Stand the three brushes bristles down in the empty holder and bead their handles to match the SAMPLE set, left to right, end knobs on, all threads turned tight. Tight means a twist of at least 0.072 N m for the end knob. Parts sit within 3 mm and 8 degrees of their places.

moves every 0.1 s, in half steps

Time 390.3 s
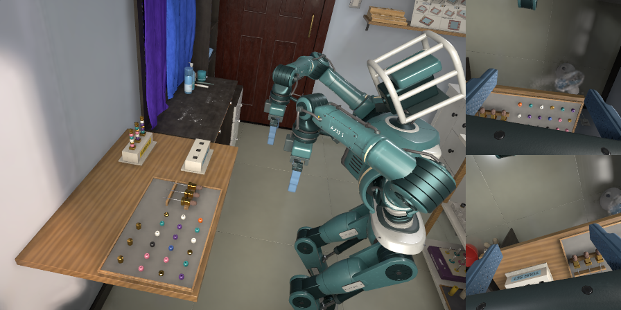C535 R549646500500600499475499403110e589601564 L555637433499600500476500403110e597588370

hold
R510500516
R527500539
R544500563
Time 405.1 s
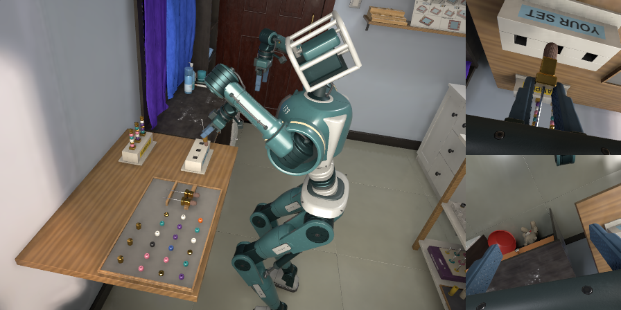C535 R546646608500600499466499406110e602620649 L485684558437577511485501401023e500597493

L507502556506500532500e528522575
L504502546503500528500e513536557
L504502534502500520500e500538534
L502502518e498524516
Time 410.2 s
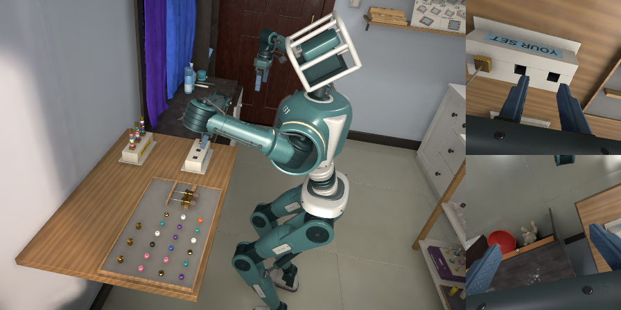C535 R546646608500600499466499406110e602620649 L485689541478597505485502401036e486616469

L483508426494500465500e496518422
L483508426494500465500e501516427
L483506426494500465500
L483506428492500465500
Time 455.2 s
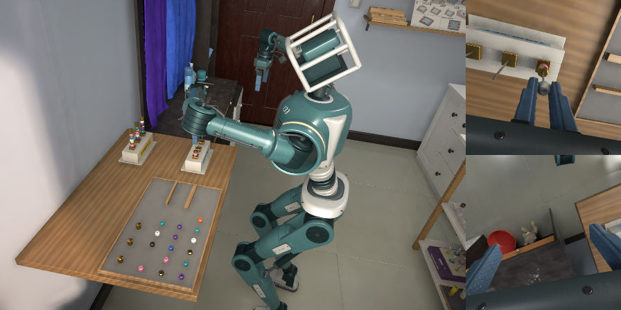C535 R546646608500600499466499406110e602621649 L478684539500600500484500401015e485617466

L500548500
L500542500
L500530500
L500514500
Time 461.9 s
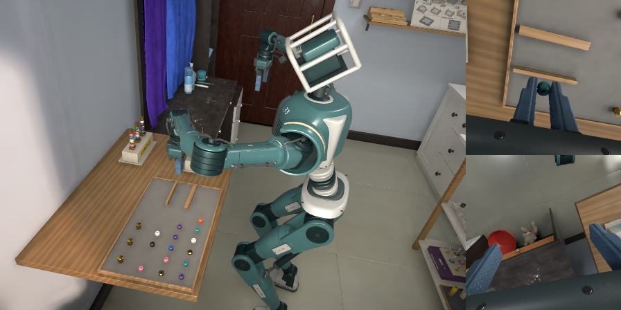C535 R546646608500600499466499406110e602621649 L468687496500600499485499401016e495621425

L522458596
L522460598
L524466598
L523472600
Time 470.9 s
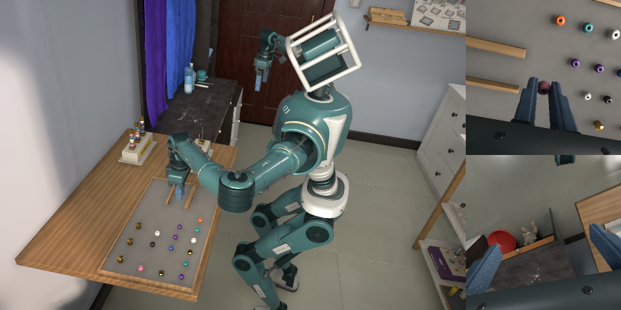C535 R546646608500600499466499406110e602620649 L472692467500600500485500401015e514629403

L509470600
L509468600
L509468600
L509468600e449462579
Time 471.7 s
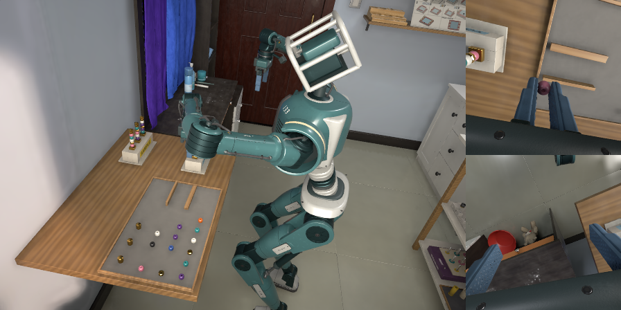C535 R546646608500600499466499406110e602620649 L476679512500600499484499401015e491615436

L507484602e476482596
L509488600e484482595
L509492590
L507496576
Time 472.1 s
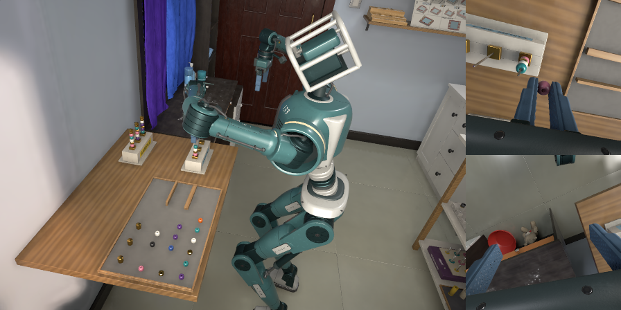C535 R546646608500600499466499406110e602621649 L478676532500600500484500401015e487612457

L505500554
L503502536
L500502518
hold
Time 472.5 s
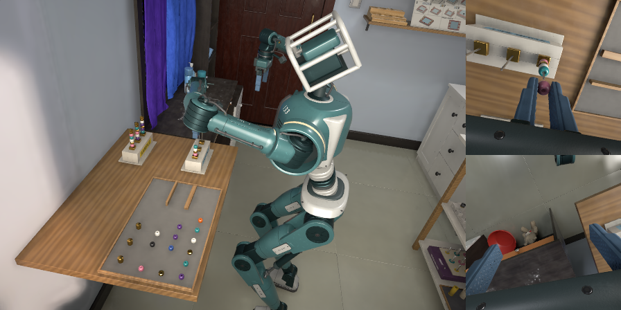C535 R546646608500600499466499406110e602621649 L478677539500600500484500401015e487613465

hold
hold
L500512498
L500522498
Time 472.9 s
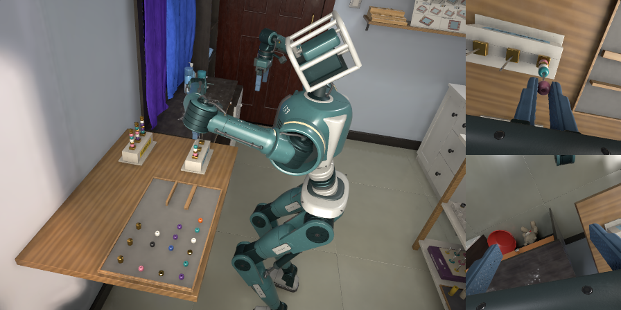C535 R546646608500600499466499406110e602621649 L478678539500600500484500401015e486613465

L500522500
L498518500
L500520500
L500522500
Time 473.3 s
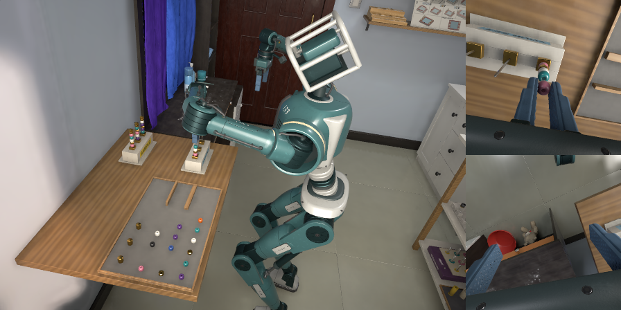C535 R546646608500600499466499406110e602621649 L478683539500600500484500401015e486615465

L500524500
L500522500e498506502
L500514500e500500502
hold
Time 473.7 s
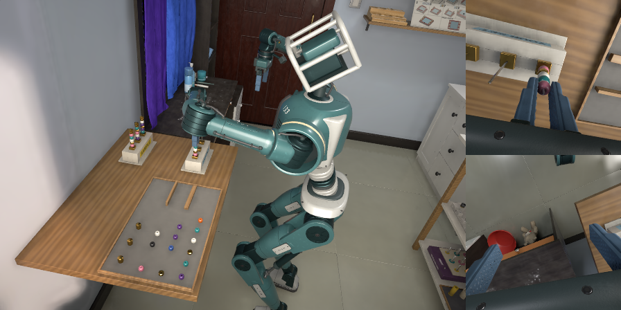C535 R546646608500600499466499406110e602621649 L478686539500600500484500401015e485617466

hold
hold
L500500500500500500513
hold
hold
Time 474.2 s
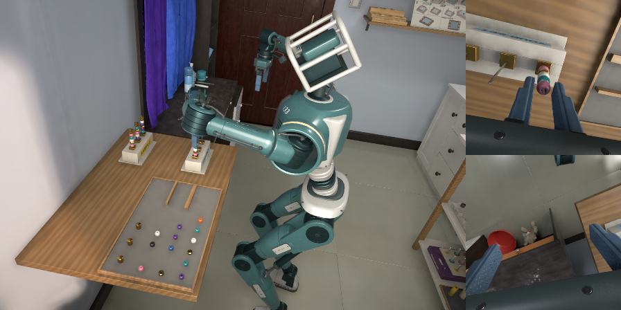C535 R546646608500600499466499406110e602621649 L478686539500600500484500401028e485617466

hold
hold
hold
L500472498
L499446490
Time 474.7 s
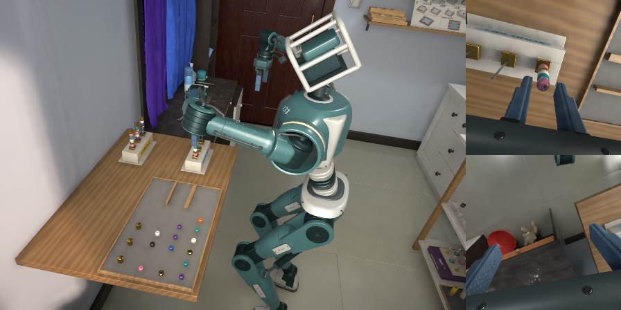C535 R546646608500600499466499406110e602621649 L478682539500600500484500401028e486616465

L498458454
L495490416
L493514396e512504402
L495526396e518508401
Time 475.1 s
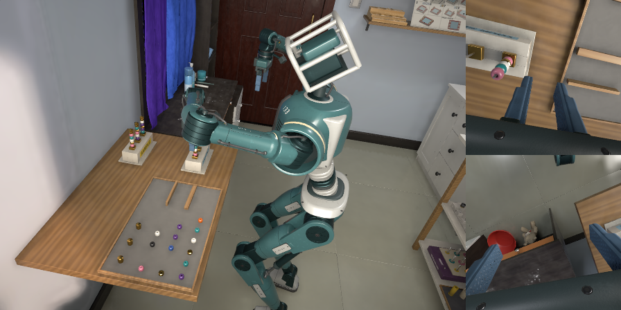C535 R546646608500600499466499406110e602621649 L477681521499600500484500401028e488614450

L495534398e522518402
L495536398e527524408
L495536396e533528411
L493536398e539530412
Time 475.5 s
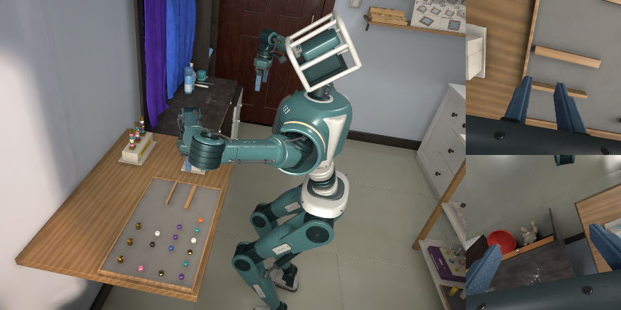C535 R546646608500600499466499406110e602621649 L476689498499600500484500401028e494619429

L493536398e546528418
L495536398
L495536398
L495538398
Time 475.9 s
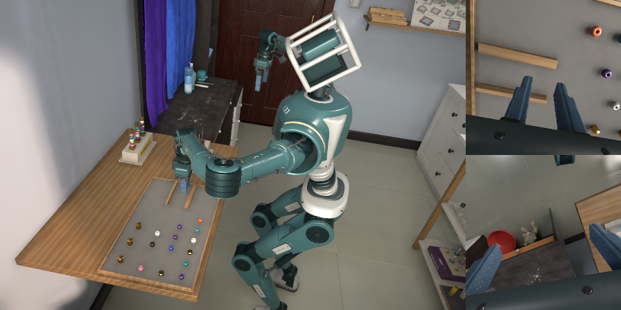C535 R546646608500600499466499406110e602621649 L475697476499600500484500401028e505626411

L493540400
L494540404
L495538416
L497534430500498500500
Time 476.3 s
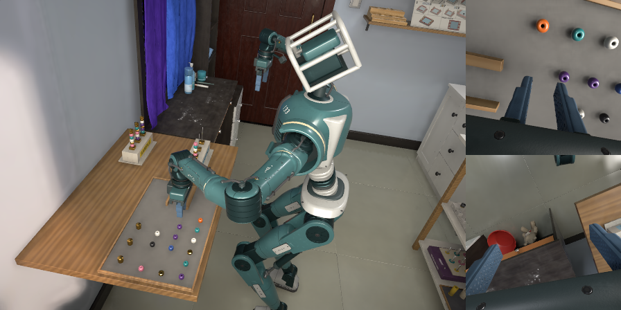C535 R546646608500600499466499406110e602621649 L474706456500600500485500401028e519634399

L496524450
L498516466500500500500
L498510482
hold
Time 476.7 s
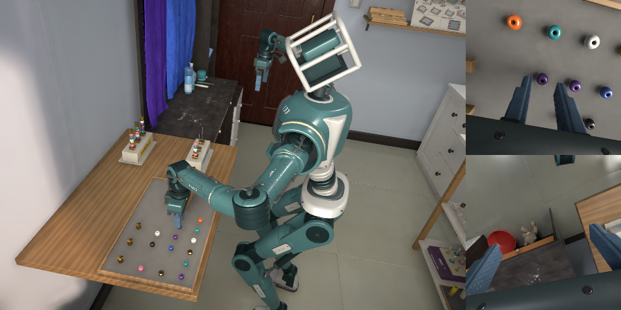C535 R546646608500600499466499406110e602621649 L473709449500600500485500401028e524636396

hold
hold
hold
L500514502
L500528504
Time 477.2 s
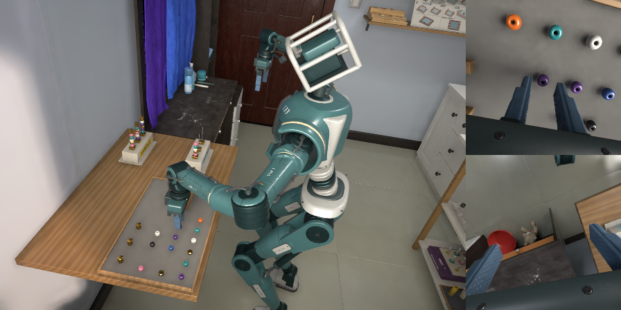C535 R546646608500600499466499406110e602621649 L473711450500600500485500401028e523636397

L502530502
L502524500
L500514500
hold
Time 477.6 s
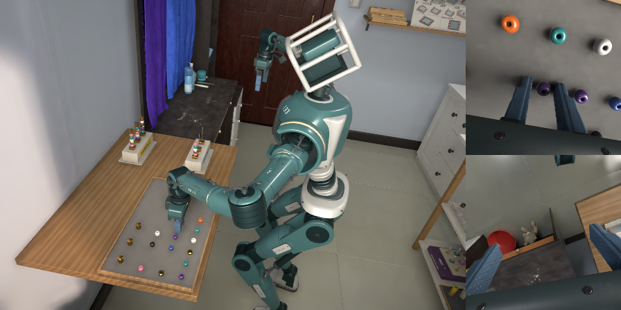C535 R546646608500600499466499406110e602621649 L474715450500600500485500401028e522636397

hold
L500500500500500500484
hold
hold
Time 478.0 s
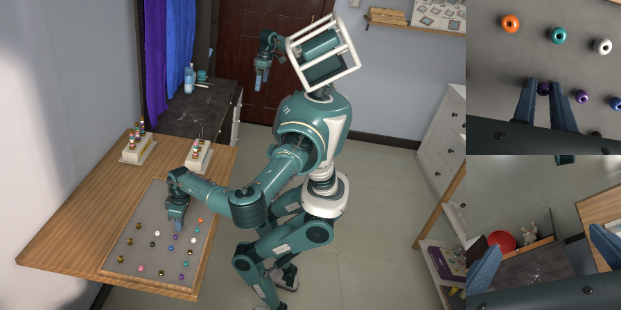C535 R546646608500600499466499406110e602621649 L474715450500600500485500401017e522636398

hold
hold
L500500500500500500496
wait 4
L499472508
L501446522
L505440552
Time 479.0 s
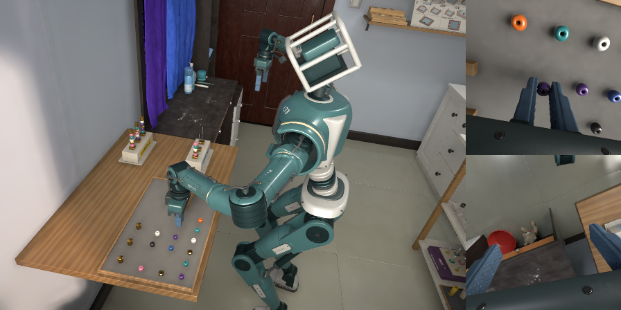C535 R546646608500600499466499406110e602621649 L474709452499600500485500401016e522635397

L506446582
L506450596e437466546
L509454600e433462559
L509454600e437462562
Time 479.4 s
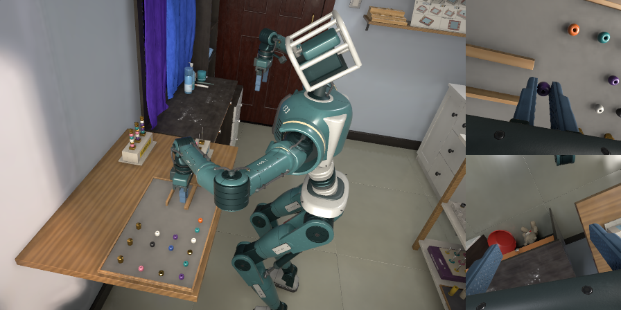C535 R546646608500600499466499406110e602620649 L475698472500600500485500401016e510629407

L508454598
L506452598
L506454598
L507456600500500500500
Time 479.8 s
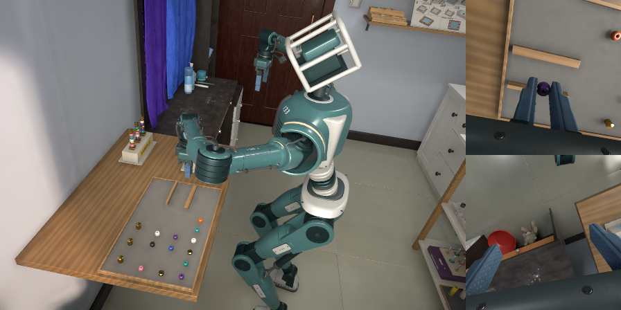C535 R546646608500600499466499406110e602621649 L476688493500600500485500401016e497622422

L507458600e459466590
L507462602e465466593
L507468604e472472596
L507474606e476480600
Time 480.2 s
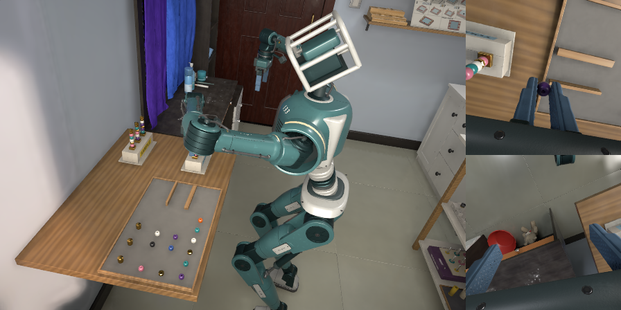C535 R546646608500600499466499406110e602621649 L478679516500600500485500401016e489615443

L507480606e482486601
L508486608e489490604
L507492606
L508496596
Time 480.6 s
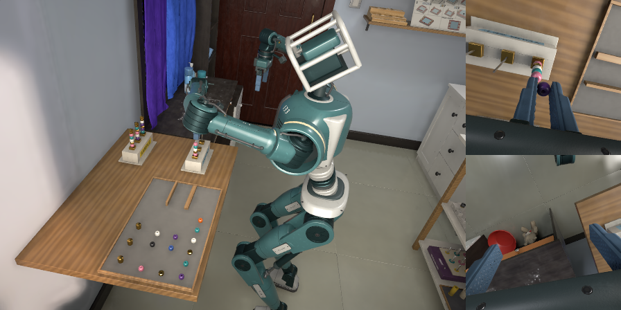C535 R546646608500600499466499406110e602620649 L479676539500600499485500401016e487613465

L506502580
L503502558
L503502538
L500502518
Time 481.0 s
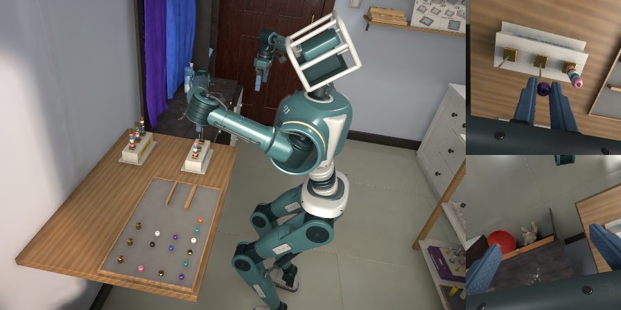C535 R546646608500600499466499406110e602620649 L480676553500600500485500401016e487614479

hold
hold
hold
L500512498
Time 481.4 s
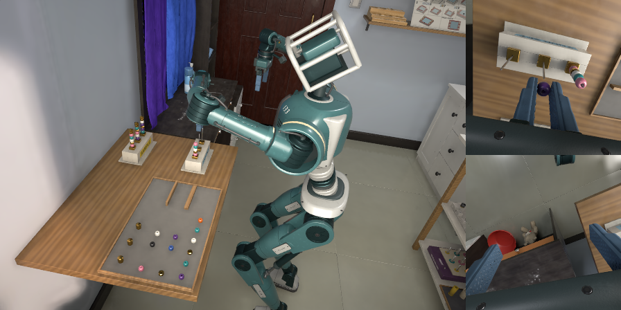C535 R546646608500600499466499406110e602620649 L480676553500600500485500401016e487614479

L502522498
L500524498
L500520500e500502502
L500520500
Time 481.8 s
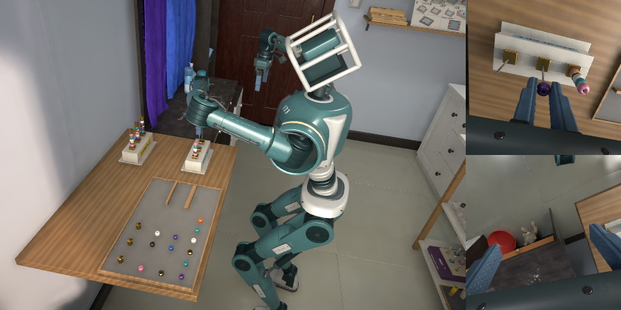C535 R546646608500600499466499406110e602621649 L480681553500600500485500401016e487616479

L500524500
L500540500
L500552500
L502556500
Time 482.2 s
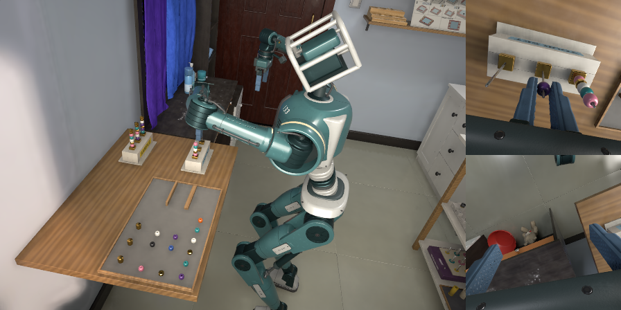C535 R546646608500600499466499406110e602621649 L480689553500600500485500401016e486620480

L502552500
L500542500
L500530500
L500516500
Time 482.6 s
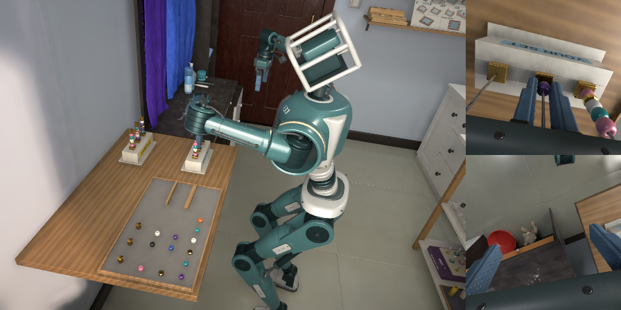C535 R546646608500600499466499406110e602621649 L481699553500600500485500401016e485625481

hold
hold
hold
L500498500500500500512
hold
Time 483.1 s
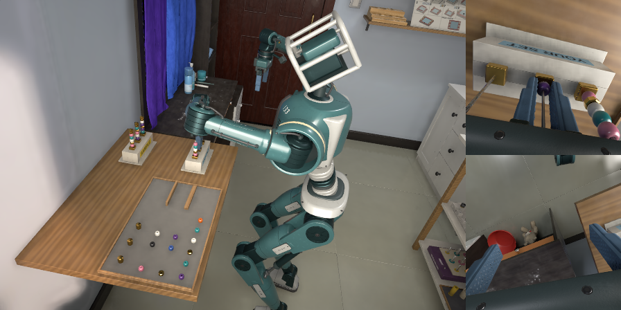C535 R546646608500600499466499406110e602621649 L481699553500600500485500401019e485625481

hold
hold
hold
hold
L512474499e503476496
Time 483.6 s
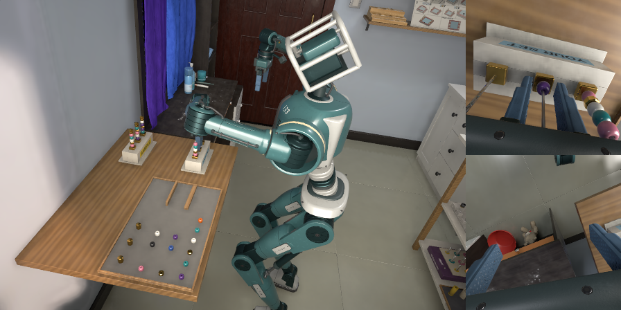C535 R546646608500600499466499406110e602621649 L481699553500600500485500401028e485625481

L525448493
L534428482
L538426465
L522440435
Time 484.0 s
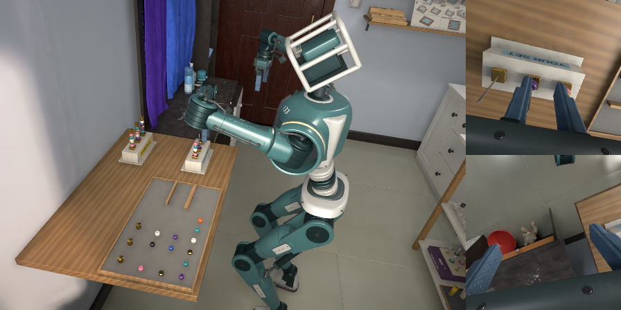C535 R546646608500600499466499406110e602621649 L488684547500600501485500401028e486616475

L503464409e501474409
L485490397e503488399
L475508394
L469520397
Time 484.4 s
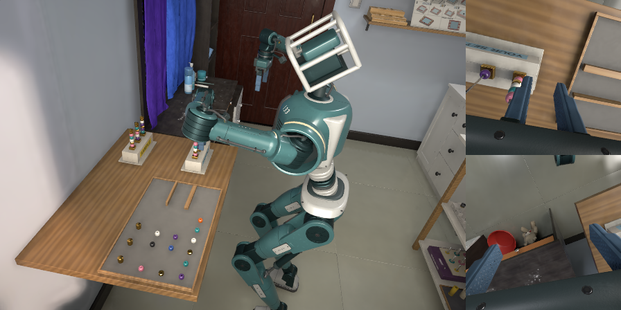C535 R546646608500600499466499406110e602621649 L485682525499600501485501401028e487614454

L467524399
L467526399e521522413
L465526402e527518414
L465526402e532522419
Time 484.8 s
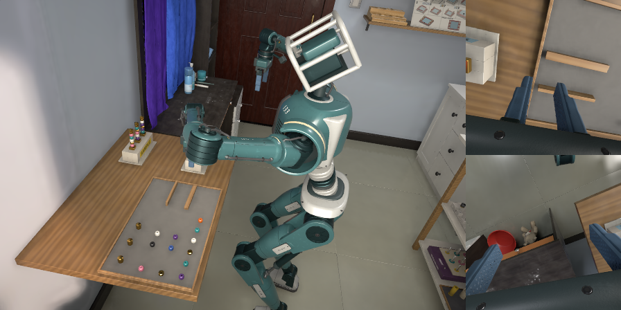C535 R546646608500600499466499406110e602620649 L477688504500600501485501401028e492619433

L467526401e537524423
L467526401
L465526402
L465526402
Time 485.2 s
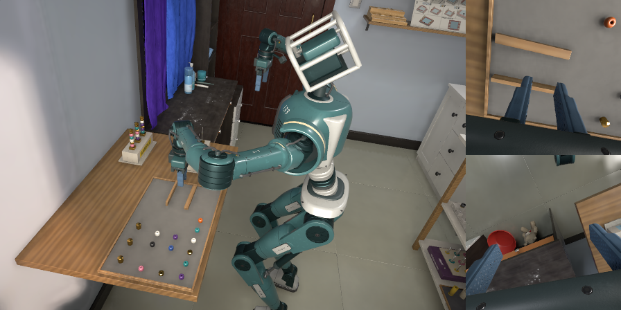C535 R546646608500600499466499406110e602621649 L470694482500600500485500401028e501625417

L465526402
L465528402
L465530402
L466532404500500500500e538512467
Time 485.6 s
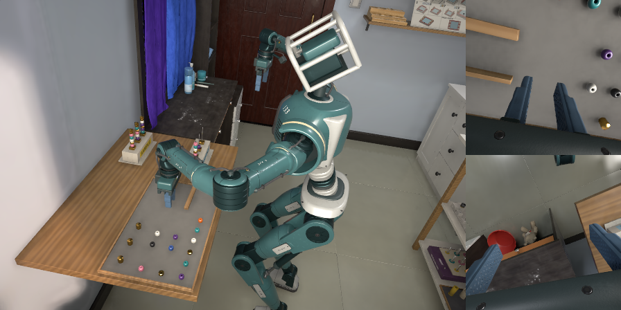C535 R546646608500600499466499406110e602621649 L463700460500600500485500401028e511630406

L468534409
L472532421
L478532434
L484524452
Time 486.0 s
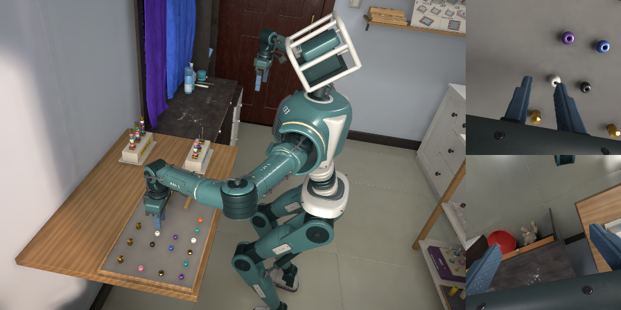C535 R546646608500600499466499406110e602621649 L458707443500600500485500401028e516633401

L488516469
L494508485
hold
hold
L500500500
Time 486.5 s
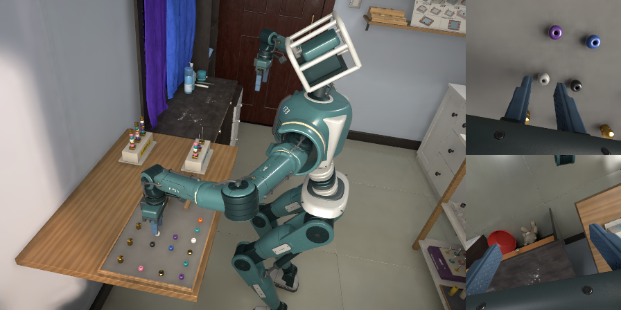C535 R546646608500600499466499406110e602621649 L456708440500600500485500401028e517634401

L500502500
L500514500
L500528500
L500532500
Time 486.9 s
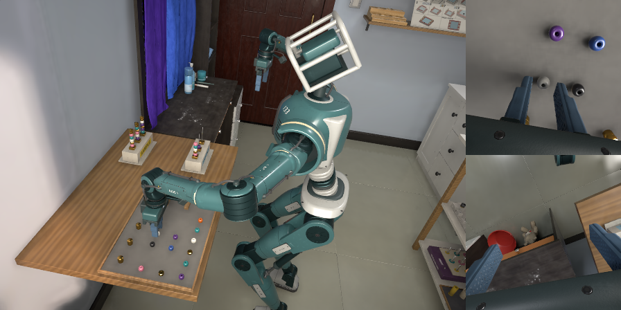C535 R546646608500600499466499406110e602621649 L456713440500600500485500401028e516634401

L500526500
L500514500
hold
hold
L500498502500500500484
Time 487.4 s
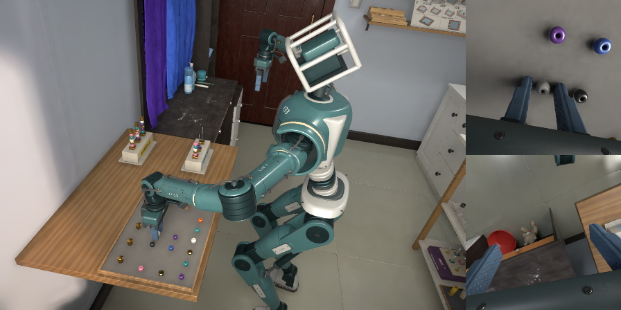C535 R546646608500600499466499406110e602621649 L456715440500600500485500401028e515635402

hold
L500500500
hold
hold
hold
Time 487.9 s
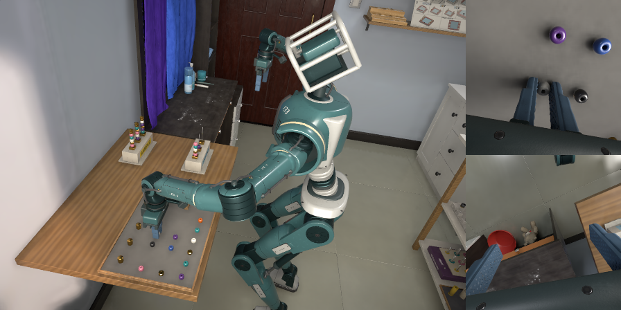C535 R546646608500600499466499406110e602621649 L457715440500600500485500401016e515635402

L501472508
L505448522
L511444553
L518452582e476478519
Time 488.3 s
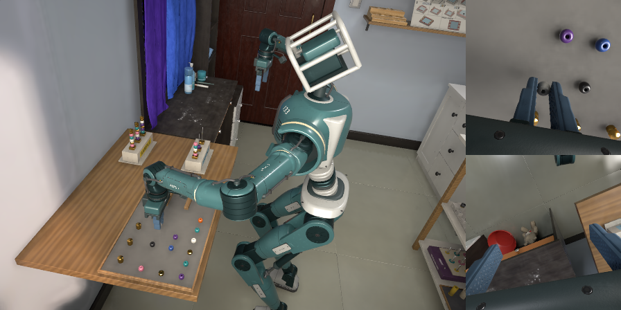C535 R546646608500600499466499406110e602621649 L458706446500600500485500401016e515633402

L522456596
L522458598
L522460598
L520460598
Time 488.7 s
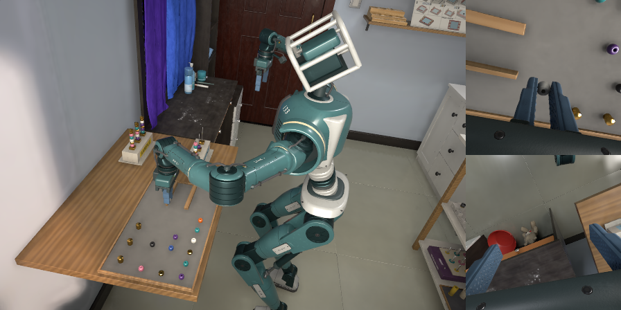C535 R546646608500600499466499406110e602620649 L462697467500600500485500401016e507628409

L520460598e456468554
L522460598e457464560
L522458598500500500500
L522460598
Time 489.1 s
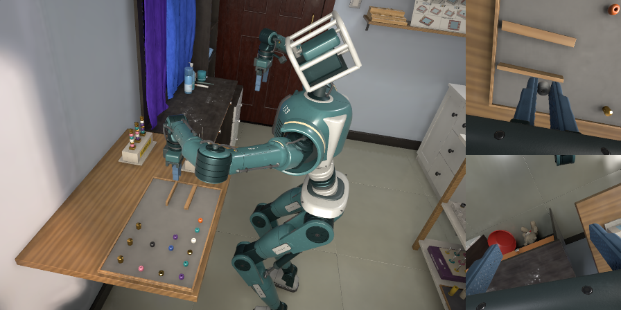C535 R546646608500600499466499406110e602620649 L467688489500600500485500401016e498621422

L520462598
L521464600e468470581
L523468600e473470586
L523472602e477476590
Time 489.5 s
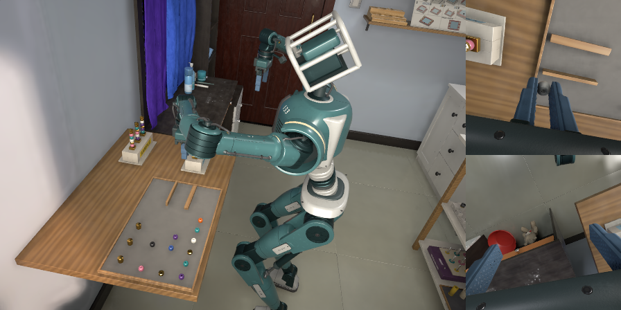C535 R546646608500600499466499406110e602621649 L471680511500600500485500401016e490615439

L523480604e480484595
L521484604e486486597
L523490604e492488598
L523494602
